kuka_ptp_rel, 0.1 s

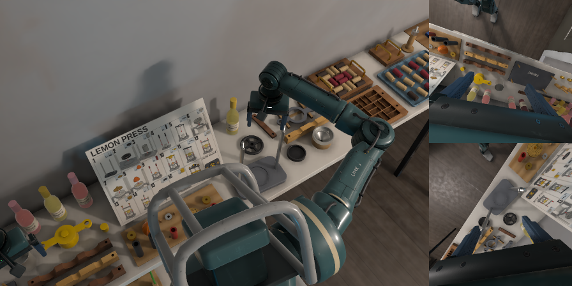R joints 95 72 -87 96 92 -97 64, 443 -415 306, 0 0 -100, 65 76 1, 90. L joints 118 74 -107 111 100 -96 41, 399 359 336, 1 -1 -100, -9 100 -1, 110. Torso joints 488. Base. Camera -151 142 1321, 50 -31 -81, -54 -84 -1

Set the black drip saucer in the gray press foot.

R: PTP_REL {A1 -0.44, A2 0.90, A3 0.26, A4 -3.06, A5 -0.67, A6 -0.07, A7 -4.02}
